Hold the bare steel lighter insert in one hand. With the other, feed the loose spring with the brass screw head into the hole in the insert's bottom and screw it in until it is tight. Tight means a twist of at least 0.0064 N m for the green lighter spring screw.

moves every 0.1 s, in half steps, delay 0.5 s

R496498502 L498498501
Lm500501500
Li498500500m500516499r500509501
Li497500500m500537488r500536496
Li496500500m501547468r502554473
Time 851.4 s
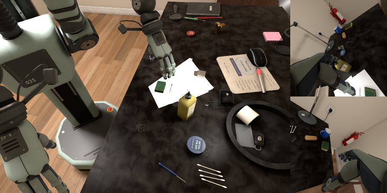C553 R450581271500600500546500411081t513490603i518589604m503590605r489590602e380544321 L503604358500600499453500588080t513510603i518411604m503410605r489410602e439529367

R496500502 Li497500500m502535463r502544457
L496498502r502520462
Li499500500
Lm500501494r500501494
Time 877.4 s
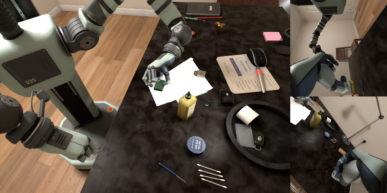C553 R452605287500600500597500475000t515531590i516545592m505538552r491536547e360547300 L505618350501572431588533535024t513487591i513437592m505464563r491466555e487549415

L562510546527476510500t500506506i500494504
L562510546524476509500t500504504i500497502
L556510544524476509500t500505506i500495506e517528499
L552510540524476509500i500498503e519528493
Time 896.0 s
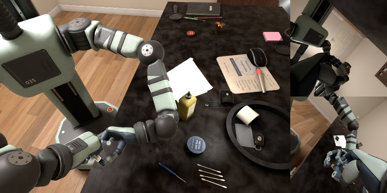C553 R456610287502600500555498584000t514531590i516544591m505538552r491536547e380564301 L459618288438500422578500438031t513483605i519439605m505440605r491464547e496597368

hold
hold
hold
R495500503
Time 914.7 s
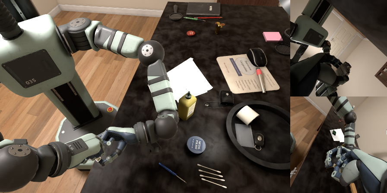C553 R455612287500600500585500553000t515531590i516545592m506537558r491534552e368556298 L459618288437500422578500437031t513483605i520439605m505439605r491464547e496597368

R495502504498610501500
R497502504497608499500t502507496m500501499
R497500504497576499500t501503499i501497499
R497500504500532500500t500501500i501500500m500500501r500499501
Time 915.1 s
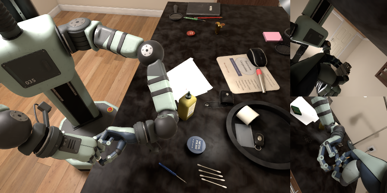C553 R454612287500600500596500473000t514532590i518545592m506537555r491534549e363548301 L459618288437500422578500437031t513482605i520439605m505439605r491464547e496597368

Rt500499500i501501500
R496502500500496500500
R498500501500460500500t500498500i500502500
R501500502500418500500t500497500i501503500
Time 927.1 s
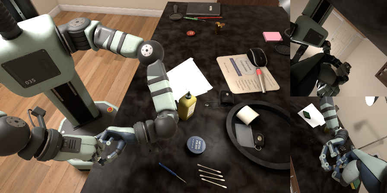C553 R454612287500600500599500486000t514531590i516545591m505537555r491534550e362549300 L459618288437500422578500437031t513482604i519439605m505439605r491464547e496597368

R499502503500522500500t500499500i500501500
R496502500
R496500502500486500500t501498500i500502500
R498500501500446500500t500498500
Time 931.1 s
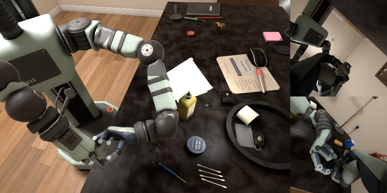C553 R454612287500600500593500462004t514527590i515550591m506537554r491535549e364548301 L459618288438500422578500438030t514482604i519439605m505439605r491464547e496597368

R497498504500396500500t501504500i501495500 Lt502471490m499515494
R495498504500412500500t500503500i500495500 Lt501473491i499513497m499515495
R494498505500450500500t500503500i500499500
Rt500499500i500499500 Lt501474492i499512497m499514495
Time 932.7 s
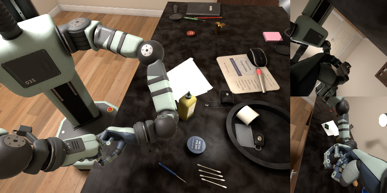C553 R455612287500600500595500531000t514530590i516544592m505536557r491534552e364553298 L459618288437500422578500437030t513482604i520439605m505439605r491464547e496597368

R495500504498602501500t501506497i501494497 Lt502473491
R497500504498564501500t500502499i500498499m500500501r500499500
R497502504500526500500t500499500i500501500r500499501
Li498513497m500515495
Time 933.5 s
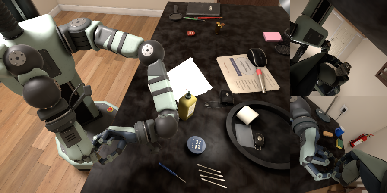C553 R454612288500600499552499414000t514530590i516544592m505537554r491534549e376546314 L460618289437500422578500437030t513482604i520439605m505439605r491464547e496597368

R497498499500388500500t500497500i499509500m500501503r500500504
R500498500500390500500t501500500i499508500m500500504r500500505
R501498502500392500500i500499500m500500506r500500504
R501498502502390499500t500505500i500495500
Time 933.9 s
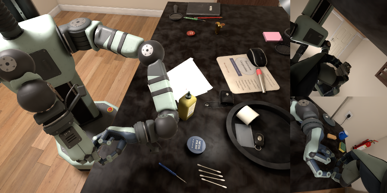C553 R455612288500600500578500437001t514528590i516546592m505537555r491534549e369546306 L459618288438500422578500438030t513482604i520439605m506439605r491464547e496597368

R498500501502392499500t500505500
R496500502500394500500i501495500r500500501
R498498505500402500500i501495500
R495498504500434500500t500501500i501495500
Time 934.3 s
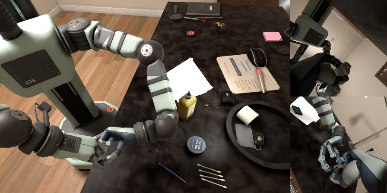C553 R455612288499600499599501516007t515526590i515555592m505537559r491534554e363552298 L459618288438500422578500438030t513482604i519439605m506439605r491464547e496597368

R493498503500472500500t500502500i501495500
Rt500500499i500498498
R494498501500504500500t501503497i501495496m500500498r500500498
R496500502500532500500t501507496i501492494m500500497 Lt503474492i499513497
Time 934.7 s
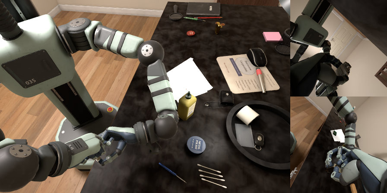C553 R456612288500600499558500581000t515530590i516548592m505537562r491534555e378562301 L459618288438500422578500438030t513482604i519439605m506439605r491464547e496597368

R498500501500568500500r500500497
R496498500500588500500m500500497
R494496501499600498500t501507497i501493496m500500497r500500498
R494498501499606498500r500500498 Lt502474492i499512497m499514495
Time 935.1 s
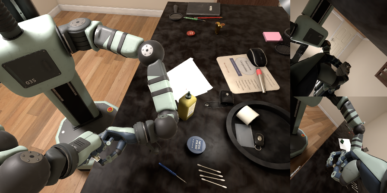C553 R455612288500600499548501588000t515530590i516547592m505537562r491534555e381565302 L459618288437500422578500437030t513482604i519439605m506439605r491464547e496597368

R496498502500610500500m500500497r500500498 Lt502475492
R496498502500610500500r500500498
R497498504499610498500m500500498r500500498
R497500504499610498500m500500498r500501498
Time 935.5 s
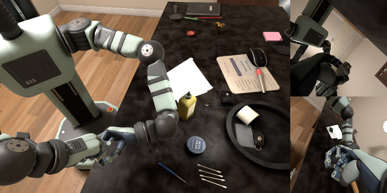C553 R455612287500600499590501544000t514531590i516545591m505537558r491534552e366554298 L459618288437500422578500437031t513482604i520439605m506439605r491464547e496597368

R497500504500610500500e576492562
R497498504500594500500t501504498i501495498r500500499
R499500503498552501500t500501500i500499500m500500501r500499501
Rt501499500i500501500
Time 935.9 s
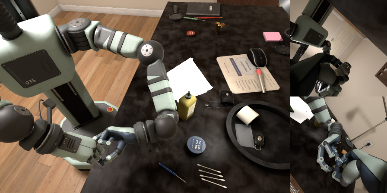C553 R454612287500600500593500463000t514531590i516545591m505537555r491534550e364546303 L459618288437500422578500437031t513482604i520439605m506439605r491464547e496597368

hold
R496498502500482500500t501498500i500502500
R499498503500438500500t500498500
R498500501502404499500t499496500i499505500
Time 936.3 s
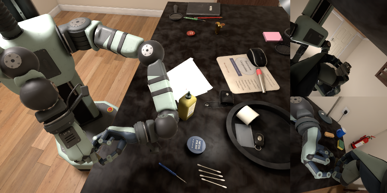C553 R454612288500600499552499415000t513531590i516545592m505537554r491534549e376545314 L460618289437500422578500437031t513482604i520439605m506439605r491464547e496597368

R496500497502394499500t500497500i499505500m500500503r500500502
R499498498500390500500m500500505r500500504 Lt502474492
R501498502500390500500i500502500
R502498504502390499500t500504500i500497500m500500505r500500504
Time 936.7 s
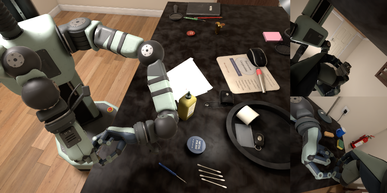C553 R455612288500600499569499427000t514529590i516547592m505537555r491534550e372544311 L459618288437500422578500437031t513482604i520439605m506439605r491464547e496597368

R499498503502390499500t501506500i501495500
R498498501499392498500
R496498502499402498500t500503500i500495500
R495498504500412500500t500497500i500495500
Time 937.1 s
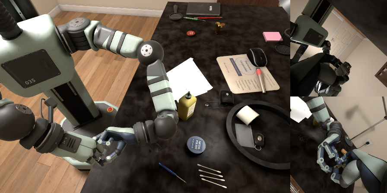C553 R455612287499600499600501501005t514527590i515552592m505537559r491534553e362549300 L459618288438500422578500438031t514482604i520439605m506439605r491464547e496597368

R495500504501444502500t500497500i501495500
R495500504501480502500t500501499i500498499
R492498502500498500500t500505498i500498498m500500498r500500498
Rm500500497
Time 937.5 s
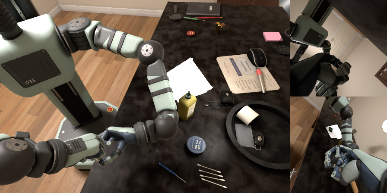C553 R455612287501600499568500573000t515532590i516547592m505537562r491534555e374559300 L459618288438500422578500438031t514482604i520439605m506439605r491464547e496597368

Rt501506498i501496497r500500497
Ri501494497m500500497
Rt501506497i501494496r500500498
R497500504t501507497i501493496m500500497r500500498
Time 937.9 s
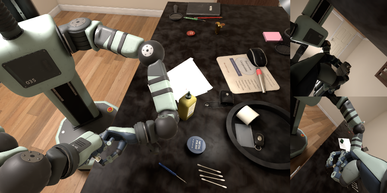C553 R455612288500600499548501588000t514530590i516544592m505537562r491534555e381565302 L459618288437500422578500437031t514482604i520439605m506439605r491464547e496597368

R499500503r500500498
Rt502508496i502492495m500500497r500500498
hold
Rt501508496m500500498r500501498
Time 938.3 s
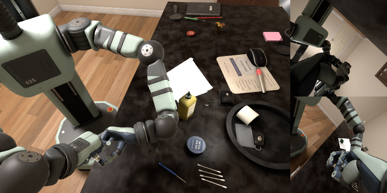C553 R455612288500600499548501588000t514531590i516545592m505537558r491534552e381565301 L459618288437500422578500437031t513482604i520439605m506439605r491464547e496597368

hold
R496500502500518500500
R496500502500556500500m500501499r500501499
R496498500499586498500e426452475
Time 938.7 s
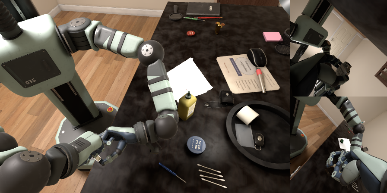C553 R455612288500600499548501588000t515531590i516545592m506537555r491534550e381565302 L459618288437500422578500437031t514482604i520439605m506439605r491464547e496597368

R494498501499600498500
R494500501500606500500
R496500500500610500500
R498500501500610500500
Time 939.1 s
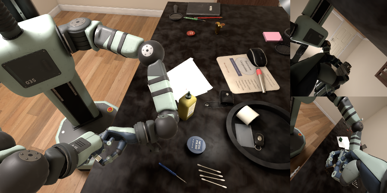C553 R456612288500600499565501576000t514531590i516545592m506537554r491535548e376560300 L460618288437500422578500437031t514482604i520439605m506439605r491464547e496597368

R497500504498608501500
R497502504498608501500
R497502504497610499500t505508496r500501499
R497502504497600499500
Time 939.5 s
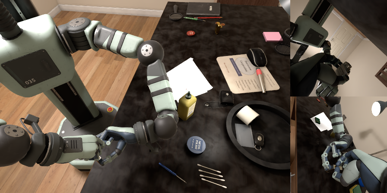C553 R455612287500600500600500507000t512531590i516545592m506538553r491536548e362552297 L459618288437500422578500437031t514482604i520439605m506439605r491464547e496597368

R499500503499558498500
R499500503500520500500
hold
hold
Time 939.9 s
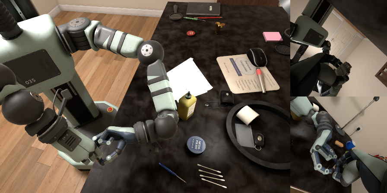C553 R454612288500600500573500431000t512531590i516545592m506538553r491536547e370546308 L459618288437500422578500437031t514482604i520439605m506439605r491464547e496597368

R498498501500500500500 L497498504
hold
hold
hold
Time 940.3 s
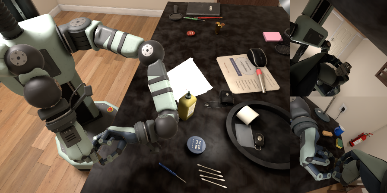C553 R454612287500600499552499414000t514531590i516545592m506538553r491536547e377546314 L459618288437500422578500437031t514482604i520439605m506439605r491464547e496597368

hold
Rt502506497i500495497 Lt502473491i498513497m499514495
R497498504500502500500t501502499i500498499
Rt500499500i500501500
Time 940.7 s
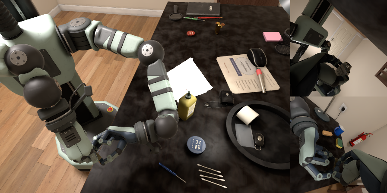C553 R454612287500600499552499414000t514531591i516545592m506538553r491536547e377546314 L459618288437500422578500437031t514482604i520439605m506439605r491464547e496597368

R496500502500492500500
R497500499500452500500t500498500i500501500
R497500499500412500500t500498500i500501500 Lt502472491m500515495
R496498497500394500500t500496500i500504500
R497498499500390500500t500496500i500507500m500499503r500499503
R500498500501390497500t500498500i499505500m500500505r500499504
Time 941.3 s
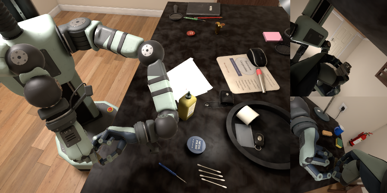C553 R454612288500600499553499415000t514531590i516546592m506538553r491536547e376546313 L459618289437500422578500437030t514482604i520439605m505439605r491464547e496597368

R501500502502390499500t501503500i500497500m500499509r500498508
R498500501500390500500t501506500i500495500
R498500501499392498500i500495500 Lt501473491m499514495
R497500504500396500500t500504500i500495500
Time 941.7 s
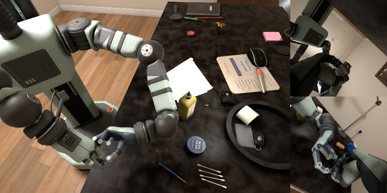C553 R454612287500600499597500474004t514527590i516550592m506538554r491536547e363548301 L459618288437500422578500437030t514482604i520439605m506439605r491464547e496597368

R497498504500402500500i501495499
R495498504500434500500t500498500i500499500
R493500503500474500500t500501498i500497498m500500499
Rt501503497i501496497m500500497r500500498
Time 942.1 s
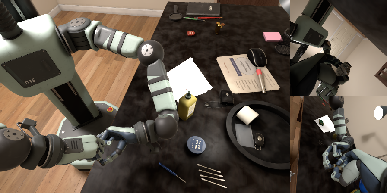C553 R455612287501600499584500554000t515531590i516547592m506537562r491534555e368556298 L459618288438500422578500438030t514482604i520439605m506439605r491464547e496597368

Rt501504498
R496500502500504500500t501505498i501495497m500500497r500500498
R498500501500538500500m500500497r500500498
R497500499500580500500t501506497i501494497r500500498
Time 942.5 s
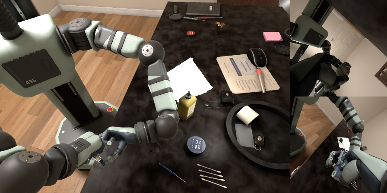C553 R455612288501600499548500588000t515531590i516545592m506537562r491534555e381564301 L460618288438500422578500438031t513482604i520439605m506439605r491464547e496597368

R495498503500484500500t501507497i501493497m500500497r500500498
hold
Rt501508496i501492495m500500497r500500498
hold
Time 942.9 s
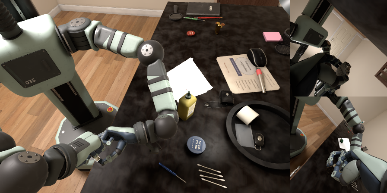C553 R455612287501600499558500582000t515531590i516545592m506537559r491534553e377562300 L460618288438500422578500438031t513482604i520439605m506439605r491464547e496597368

hold
R492498502499528498500m500501498r500501498 L492496502
R496500502499554498500 Lt502474492i499512497
R496500502502562499500
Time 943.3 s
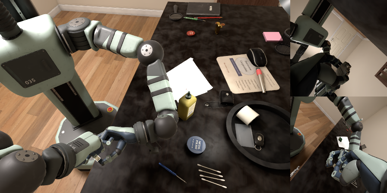C553 R456612288500600499552500585000t515531591i516545592m506537555r492534551e380564301 L460618288437500422578500437031t513482604i520439605m506439605r491464547e496597368

R496500502502564499500
R498498501500564500500r500501499
R498498501500564500500
R496500502499564498500
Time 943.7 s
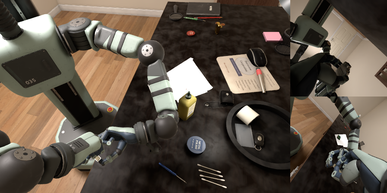C553 R455612287501600499568500573000t514531590i516545592m506538553r491535548e374559299 L459618288437500422578500437031t513482604i520439605m506439605r491464547e496597368

R496500502499564498500e480486500 L496498502
R496498500500562500500
R496500500500564500500
R497500504500564500500
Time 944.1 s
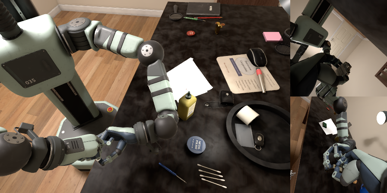C553 R455612287500600499594500533000t513532590i516545592m506538553r491536547e364552298 L459618288437500422578500437031t513482604i520439605m506439605r491464547e496597368

R497500504500564500500
R497500504500564500500
R497498504500558500500
R499500503500536500500
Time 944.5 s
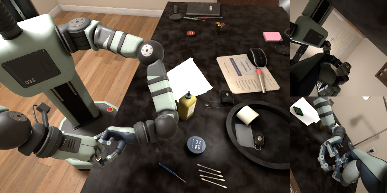C553 R455612287501600499599499485000t513532590i516545592m506538553r491536547e362548300 L459618288437500422578500437031t513482604i520439605m506439605r491464547e496597368

R499500503500512500500
Rt504508495
Lt503473491
Rt503506497i501495497
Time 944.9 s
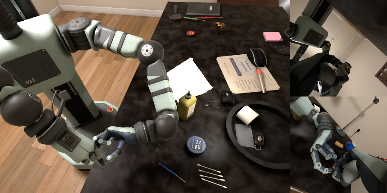C553 R454612287501600499581499441000t513532590i516545592m506538553r491536547e367545307 L459618289437500422578500437030t513482604i520439605m506439605r491464547e496597368

Rt501502499i501498499
Rt499500500i500501500
Rt500499500
Rt500498500
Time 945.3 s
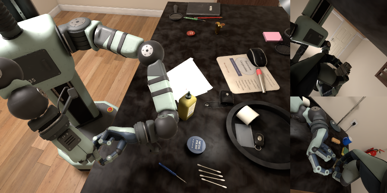C553 R454612287501600499577499437000t513532590i516545591m506538553r491536547e368544308 L459618288437500422578500437030t513482604i520439605m506439605r491464547e496597368

Ri500501500
Rt500496500i500504500
Rt500496500i499507500m500499503r500499502
Rt501497500m500500505r500499504
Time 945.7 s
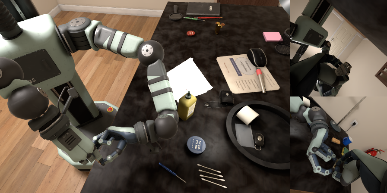C553 R455612288501600499578499437000t513532590i516546592m506538553r491536547e369544308 L459618288437500422578500437030t514482604i520439605m506439605r491464547e496597368

Ri499503500m500500505r500499504
R498496501m500500505r500499505
R498488501t501500500m500500504r500499504
R496478502m500499504r500499504
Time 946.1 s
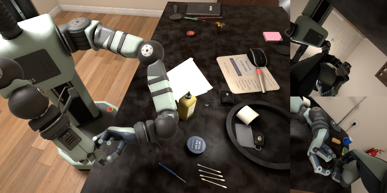C553 R455612288500600499578499437003t513528590i516549592m506537553r491536547e369544308 L459618288438500422578500438030t514482604i520439605m506439605r491464547e496597368

R494470501
R490466498 L495498504502500499500
R480466496 L494498507507496501500
R468468493e472492491 L493496512512490503500
